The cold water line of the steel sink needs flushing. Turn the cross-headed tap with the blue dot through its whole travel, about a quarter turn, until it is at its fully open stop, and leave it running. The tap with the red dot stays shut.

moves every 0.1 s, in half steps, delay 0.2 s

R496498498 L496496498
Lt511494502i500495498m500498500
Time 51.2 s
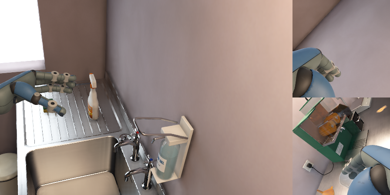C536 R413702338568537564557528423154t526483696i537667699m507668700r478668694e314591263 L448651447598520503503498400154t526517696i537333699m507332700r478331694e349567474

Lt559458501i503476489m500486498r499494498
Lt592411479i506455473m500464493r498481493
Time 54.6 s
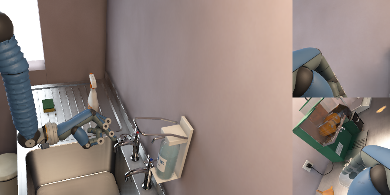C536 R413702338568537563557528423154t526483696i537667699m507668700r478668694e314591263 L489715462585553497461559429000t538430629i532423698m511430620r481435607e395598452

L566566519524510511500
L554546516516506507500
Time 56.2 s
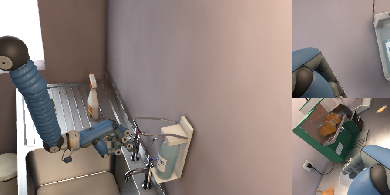C536 R413702338568537564557528423154t526483696i537667699m507668700r478668694e314591263 L506732467579561501449567446000t538430629i532423698m511430620r481435607e406615446

hold
L497496501
L517496506502502501500
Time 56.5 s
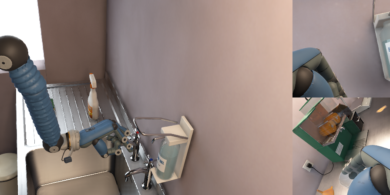C536 R413702338568537564557528423154t526483696i537667699m507668700r478668694e314591263 L506732467579561501449567446000t538430629i532423698m511430620r481435607e406615446

L542494510504504502500
L569496518507508503500
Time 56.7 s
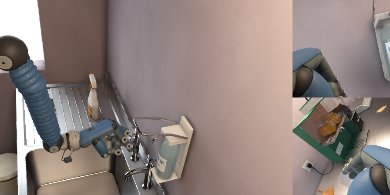C536 R413702338568537564557528423154t526483696i537667699m507668700r478668694e314591263 L506732467579561501449567446000t538430629i532423698m511430620r481435607e406615446

L582498522509510504500
L586506523513512506500
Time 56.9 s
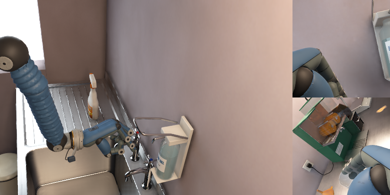C536 R413702338568537564557528423154t526483696i537667699m507668700r478668694e314591263 L511732469579562500447567448000t538430629i532423698m511430620r481435607e406615446

L582514523513514506500
L566526519514514504500
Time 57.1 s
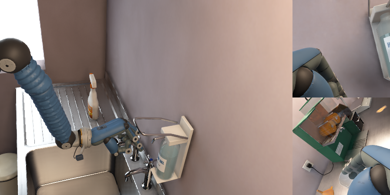C536 R413702338568537564557528423154t526483696i537667699m507668700r478668694e314591263 L519733470578563499444568452000t538430629i532423698m511430620r481435607e407617447

L551536514514512504500
L532542508512510503500
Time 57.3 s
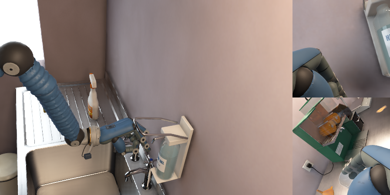C536 R413702338568537564557528423154t526483696i537667699m507668700r478668694e314591263 L527735473576565498441568458000t538430629i532423698m511430620r481435607e409620448

L517542506
L505538502
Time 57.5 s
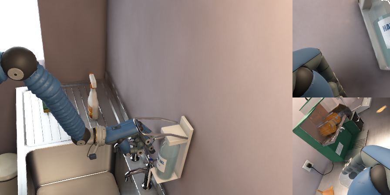C536 R413702338568537564557528423154t526483696i537667699m507668700r478668694e314591263 L532739474575566498438569463000t538430629i532423698m511430620r481435607e410625449

L499532502
L491520496501500498500
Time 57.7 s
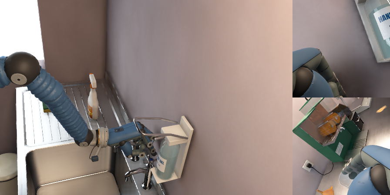C536 R413702338568537564557528423154t526483696i537667699m507668700r478668694e314591263 L533743474574567498437569466000t538430629i532423698m511430620r481435607e412629449

L483512490
L477502488500496500500
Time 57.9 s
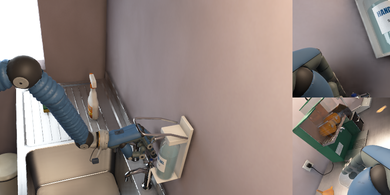C536 R413702338568537564557528423154t526483696i537667699m507668700r478668694e314591263 L534745474575567498437570466000t538430629i532423698m511430620r481435607e413633450

L478498486498492499500i500501500
L480496487496482500500i501503499
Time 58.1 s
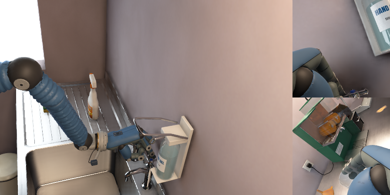C536 R413702338568537564557528423154t526483696i537667699m507668700r478668694e314591263 L532747474575566498437570466000t538430629i531422699m511430620r481435607e414634449

L480498487494470499500
L479500484493460501500i501508497
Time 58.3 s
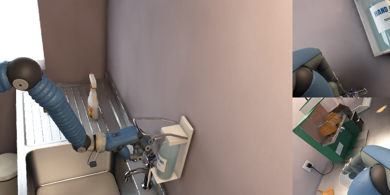C536 R413702338568537564557528423154t526483696i537667699m507668700r478668694e314591263 L531747473575566500439570463000t538430629i531416700m511430620r481435607e413633448

L478500481491456500500i501510497
L479502479491454500500i501511497
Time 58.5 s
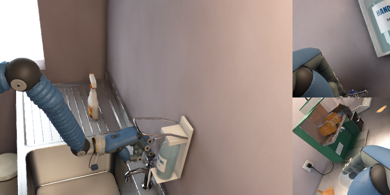C536 R413702339568537564557528423154t526483696i537667699m507668700r478668694e314591263 L530747473575566506443569455000t538430629i531416701m511430620r481435607e413633445

L480502480492456499500i502510497
L481502478492456499500i502512496
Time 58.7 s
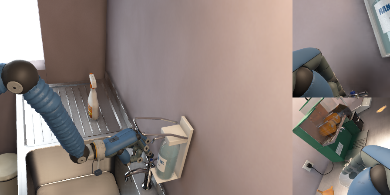C536 R413702338568537564557528423154t526483696i537667699m507668700r478668694e314591263 L529747472574566514450568446000t538430629i531418700m511430620r481435607e413632441

L481500478493456497500i502512496
L483500475493456497500i502514496
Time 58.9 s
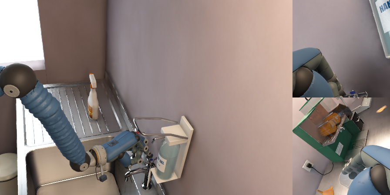C536 R413702338568537564557528423154t526483696i537667699m507668700r478668694e314591263 L528747472572566523459566437000t538430629i531416701m511430620r481435607e413633436

L485502476493456497500i502514495
L487500475493456497500
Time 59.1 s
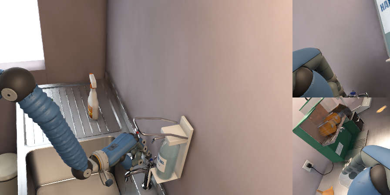C536 R413702338568537564557528423154t526483696i537667699m507668700r478668694e314591263 L527747471569566531469565430000t538430629i531418700m511430620r481435607e413634433

L489502471491456496500i503515495
R498498499 L492504470492458494500
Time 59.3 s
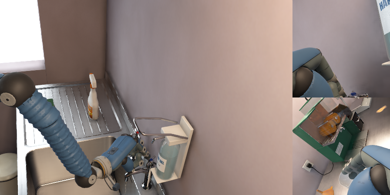C536 R413702338568537564557528423154t526483696i537667699m507668700r478668694e314591263 L526747470565566539481563425000t538430629i531420699m511430620r481435607e413636430

L494504469494458495500i502513495
L496502470494458493500
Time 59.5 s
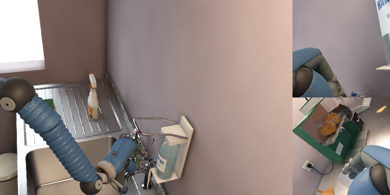C536 R413702339568537564557528423154t526483696i537667699m507668700r478668694e314591263 L525747469559566546493561421000t537430629i532422699m511430620r481435607e414640428

L496502470494458493500
L497502472494464493500
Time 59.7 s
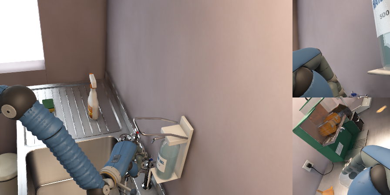C536 R413702339568537564557528423154t526483696i537667699m507668700r478668694e314591263 L524747468555566551502560420000t537430629i532422699m511430620r481435607e415646426

L499502473496470494500
L500502476498482495500i502514495
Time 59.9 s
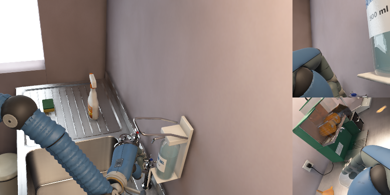C536 R413702338568537563557528423154t526483696i537667699m507668700r478668694e314591263 L524747467547566559518558420000t537430629i531422699m511430620r481435607e416654423

L500502476500492496500
L503502475
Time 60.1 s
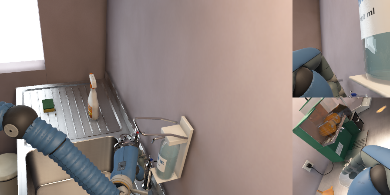C536 R413702338568537563557528423154t526483696i537667699m507668700r478668694e314591263 L524747465541567562527556422000t537430629i531422699m511430620r481435607e416662421

L503504473
Li503515494
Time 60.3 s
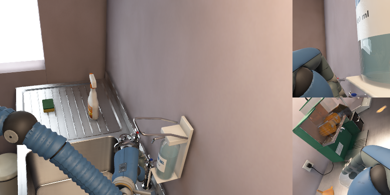C536 R413702339568537564557528423154t526483696i537667699m507668700r478668694e314591263 L524747465540566563530556423000t537430629i531422699m511430620r481435607e416667420

hold
L503502475
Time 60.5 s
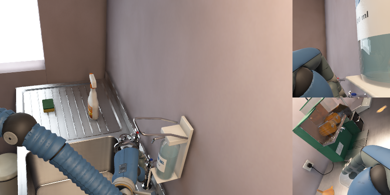C536 R413702339568537564557528423154t526483696i537667699m507668700r478668694e314591263 L524747464540566563530556423000t537430629i531420699m511430620r481435607e416668419

Li502517494
R497498497 Li502519493
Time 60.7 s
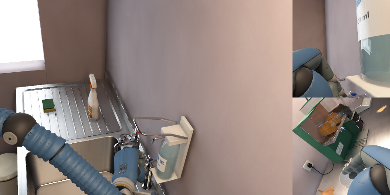C536 R413702339568537564557528423154t526483696i537667699m507668700r478668694e314591263 L524747464541566563530556423000t537430629i532419699m511430620r481435607e415668419

L504502477
L496496489i504521492
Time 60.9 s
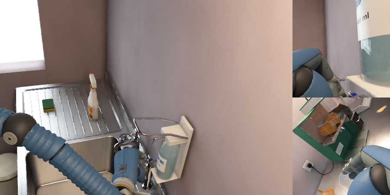C536 R413702339568537564557528423154t526483696i537667699m507668700r478668694e314591263 L524747464541566563530556423000t537430629i531419700m511430620r481435607e415668419

L487488501i504523491
L474478508502508501500i504523491
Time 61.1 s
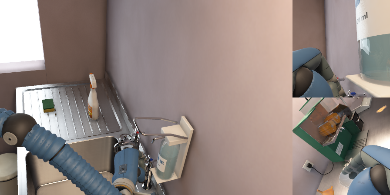C536 R413702338568537564557528423154t526483696i537667699m507668700r478668694e314591263 L524747464541566563530556423000t537430629i531418700m511430620r481435607e415669419

L464468508504516502500
L453458503505522504500
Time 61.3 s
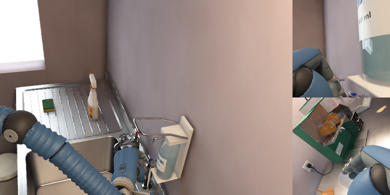C536 R414702338568537564557528423154t526483696i537667699m507668700r478668694e314591263 L523747465542566563529556422000t538430629i532423699m511430620r481435607e416666420

L445454500505526504500
L442454498506528505500t500498499i502511495
